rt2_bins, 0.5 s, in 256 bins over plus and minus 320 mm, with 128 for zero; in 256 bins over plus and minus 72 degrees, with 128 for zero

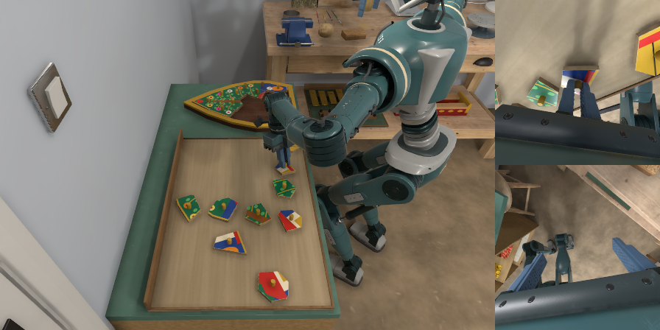R 356 -323 290, 0 0 -100, 0 -100 0, 110. L 186 397 41, -27 4 -96, -15 -99 0, 11. Base. Camera -256 1040 801, 49 -51 -71, -73 -69 0

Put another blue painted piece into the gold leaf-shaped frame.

0 128 128 128 128 128 128 0 151 104 148 128 127 121 255 128 128 128
